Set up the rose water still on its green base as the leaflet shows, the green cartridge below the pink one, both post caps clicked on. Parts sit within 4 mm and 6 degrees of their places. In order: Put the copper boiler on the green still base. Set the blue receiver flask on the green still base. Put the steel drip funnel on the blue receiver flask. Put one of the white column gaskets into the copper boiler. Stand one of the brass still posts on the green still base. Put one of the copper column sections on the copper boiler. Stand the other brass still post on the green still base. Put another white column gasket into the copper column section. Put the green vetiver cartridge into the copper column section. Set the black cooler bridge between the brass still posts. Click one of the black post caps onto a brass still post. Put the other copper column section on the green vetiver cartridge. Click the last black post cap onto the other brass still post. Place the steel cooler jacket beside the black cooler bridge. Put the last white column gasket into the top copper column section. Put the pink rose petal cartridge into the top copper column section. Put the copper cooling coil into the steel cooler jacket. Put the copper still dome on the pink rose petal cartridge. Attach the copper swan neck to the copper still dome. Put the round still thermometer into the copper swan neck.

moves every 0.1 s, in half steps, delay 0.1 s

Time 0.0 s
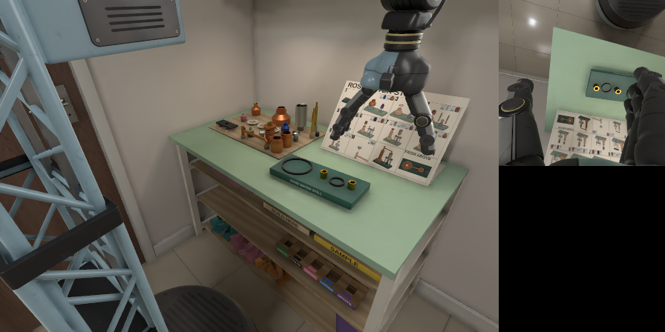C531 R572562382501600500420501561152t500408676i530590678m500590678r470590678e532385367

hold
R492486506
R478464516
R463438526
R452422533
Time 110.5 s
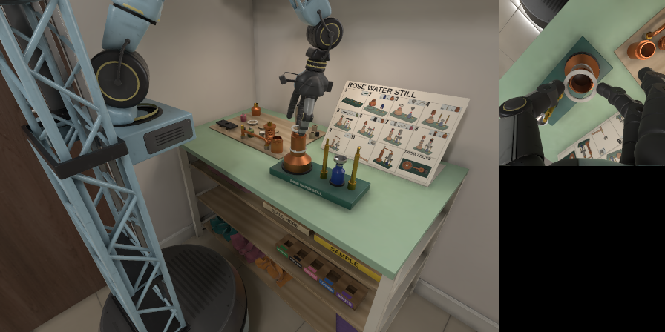C531 R541584455483598499505502600051t500459676i530595676m500534678r470599675e482425441

R500518500
R500516500
R502516501
R500514500
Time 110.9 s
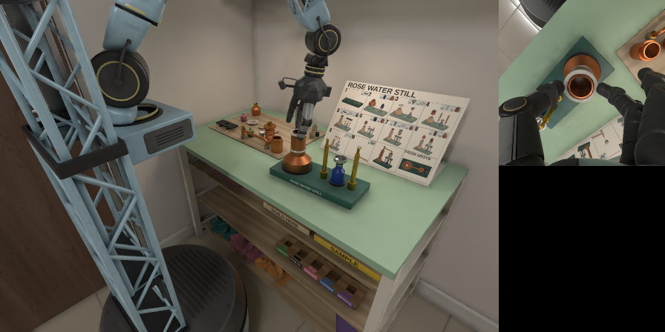C531 R541588455483598499505502600051t500459676i530595676m500534678r470599675e485427442

hold
hold
hold
Rt500503499m500496499
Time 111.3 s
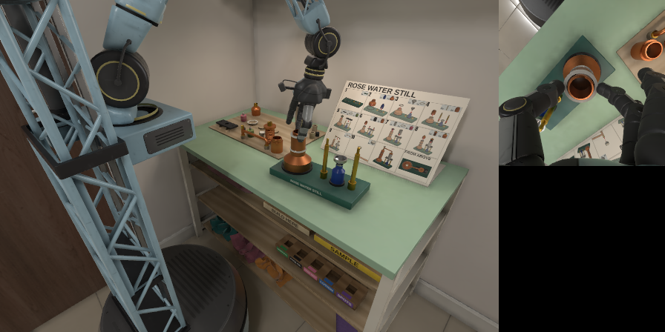C531 R541589455483599499505502600051t500459676i530595676m500534678r470599675e486428442

R500498500t500500499m500499500
Rt500499500m500501500
R500498500t500499500
R500494500t500499500m500501500
R500490500t500499500m500501500
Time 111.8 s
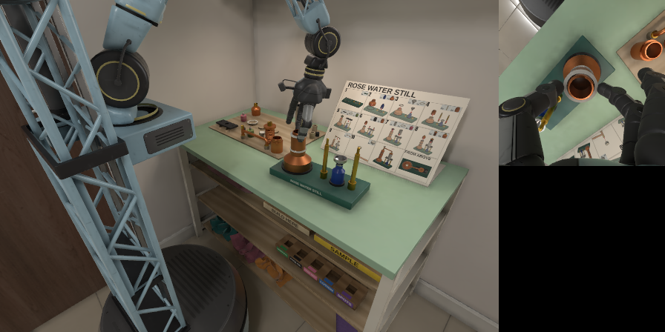C531 R541589455483599499505502600054t500458676i530595676m500536678r470599675e486428442

R500484500t500495500i500502499m500505500r500502499
R500478500t500492500i500515492m500510500r500513492
R500470500i500520489r500515491
R500466500t500496500i500520488r500514491
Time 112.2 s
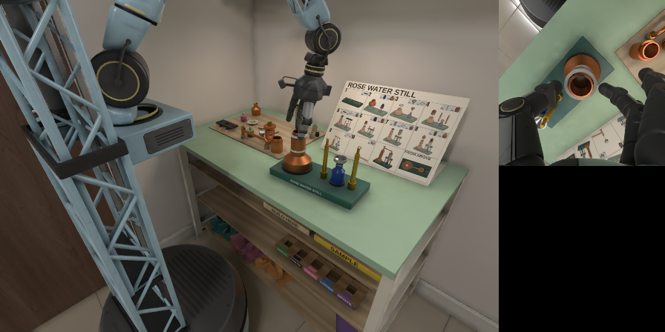C531 R541586455483599499505502600062t500455676i530599674m500540678r470602674e484426441

R500476500t500499500i500515489m500503500r500511491
Rr500510491
Ri500505495r500509492
Ri500505496r500510491
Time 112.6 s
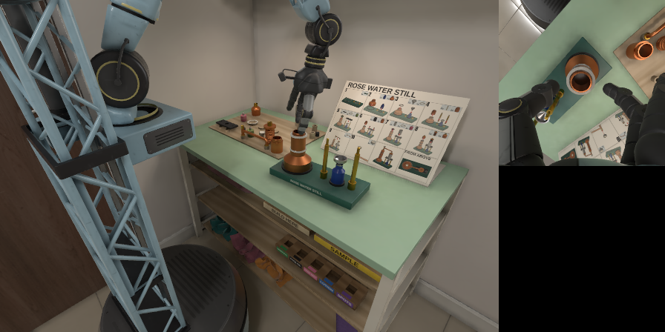C531 R541581455483599499505502600072t500451676i530619662m500546678r470616665e480424441

hold
R492496511500498500500t500504500i500506495m500497500r500505495
R481490530t500507500i500504496m500493500r500504496
R466484554501492498500t500510500m500490500
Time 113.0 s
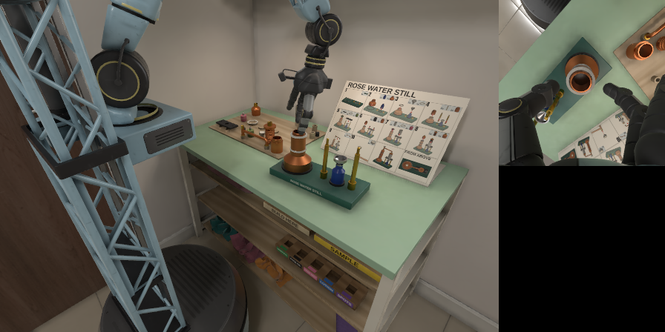C531 R540581456483599499505502600071t500451676i530622659m500546678r470621661e480424441

R456486572503486495500t500512500m500488500
R449494584505480494500t500512500m500488500
R446506592505476494500t500512500m500488500
R446518596505474496500t500512500m500488500
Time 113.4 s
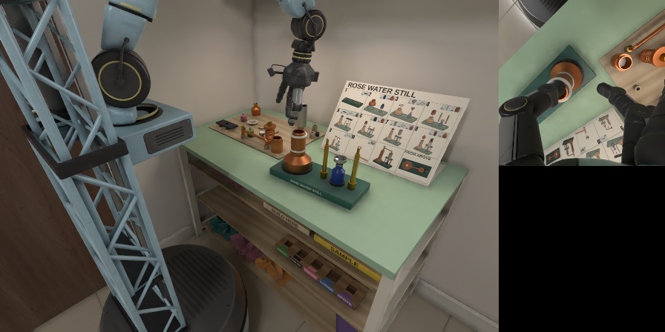C531 R532579469486599499496500600047t500463676i530624657m500533678r470620661e474421444

R446526596505474496500t500512500m500494500
R447530595506476495500t500503500i500499501m500495499r500504496e492508541
R446532592506476495500i500501500m500499500r500505495e495510545
R446534592508476496500t500501500m500497500
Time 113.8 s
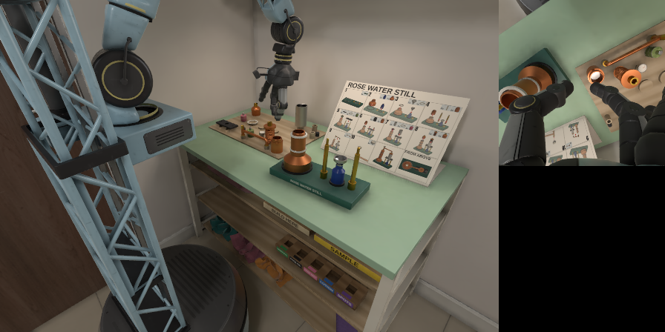C531 R522583488489599500479498598025t500475676i530624657m500523678r470619662e471422451

R448536593508476496500i500499500m500499500
R449536591508476496500t500505499i500497503m500495498r500504497
R448538593508474496500t500502500i500501499m500498500r500506495
R451538593508474496500m500498500
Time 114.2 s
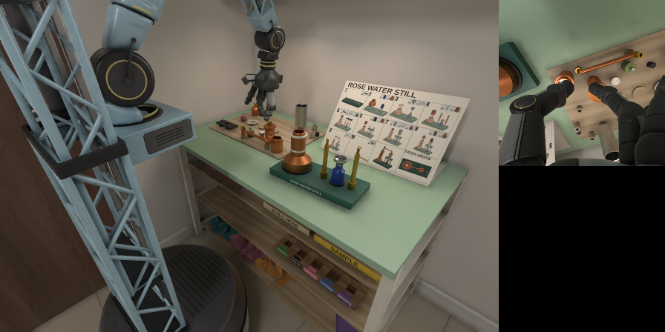C531 R511591507492600503462495592022t500476676i530621660m500521678r470619662e472425461

R451540593510476497500t500503499i500501499m500495499r500501499
R456540589510478497500t500499500i500503497m500501500r500501499
R463540582508478499500t500503499i500502498m500497499r500499500
R471538571507484497500t500500501i500505496m500503501r500501499
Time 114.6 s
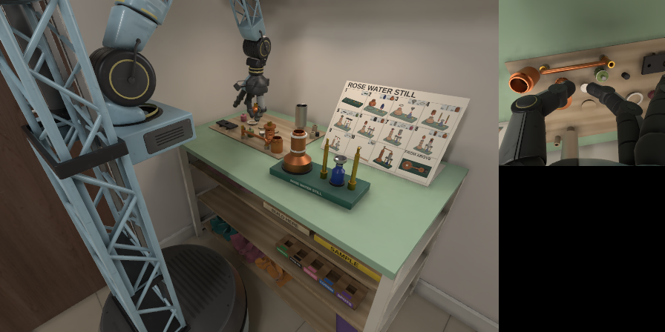C531 R501599526493600506447491584016t500478675i530621660m500517677r470623658e473431472

R476534557504490498500r500501499
R484522540i500503497
R492510519
hold
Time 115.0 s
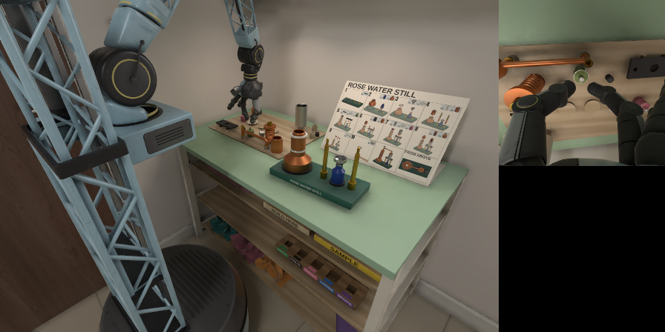C531 R496606538494600508440490579019t500478676i530625657m500520678r470624657e475437481

hold
hold
R503520502
R505540503
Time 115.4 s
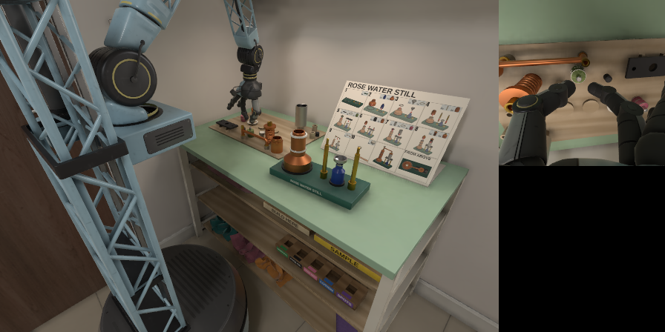C531 R496606539494599508440490579019t500477676i530625657m500520678r470624657e475437481

R505550503
R503542502502500501500
R500532500
R500524500
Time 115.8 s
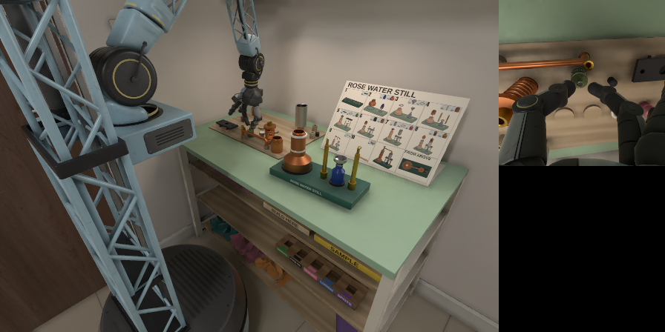C531 R497614540494599508440489579019t500478676i530625657m500520678r470624657e479443486

R500514500
R500504500
hold
hold
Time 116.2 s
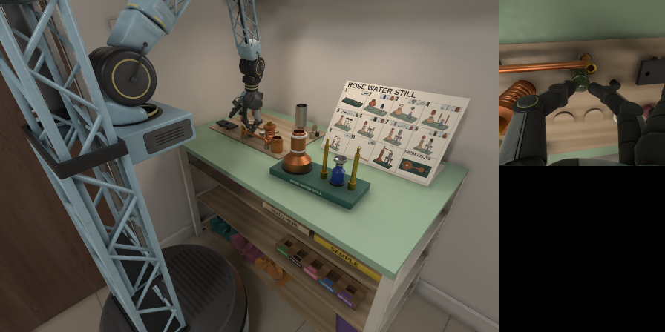C531 R497617540493599509440489579018t500478676i530625657m500520678r470624657e481445487

hold
Rt500503500m500497500
Rt500505500m500496500
hold
Rt500504500m500501500
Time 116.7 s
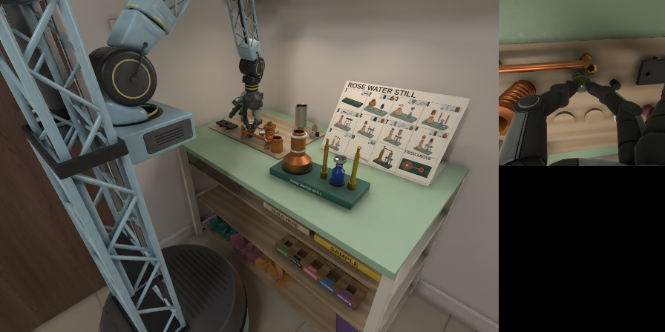C531 R497617540494599509440489579015t500480676i530625657m500518678r470624657e481445487

Rt500505500
Rt500505500
Rt500505500
Rt500505500
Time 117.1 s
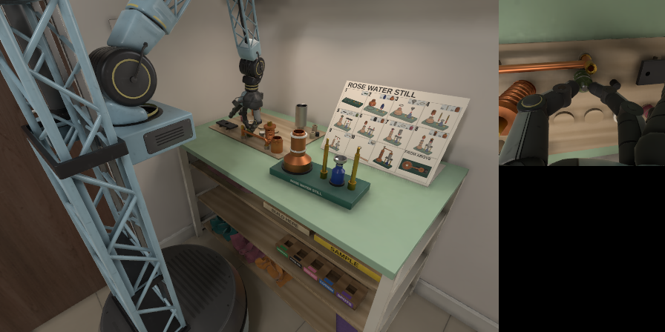C531 R497617540494599509440489579014t500484676i530625657m500522679r470624657e481445487

Rt500505500m500498500
Rt500506499m500498499
Rt500502499m500495498
Rt500503498i500495504m500490496r500496504
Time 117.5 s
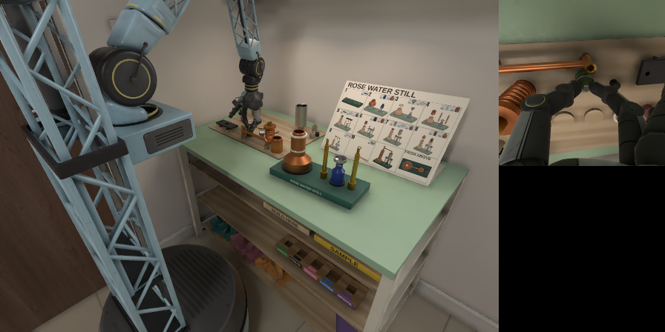C531 R497617540494599509440489579011t500489676i530625657m500523679r470624657e481445487

Rt500504497i500493506m500487495r500493506
R500500500t500504498i500493506r500493506
R500498500i500492506m500488496r500492506
R500496500i500492506r500492506
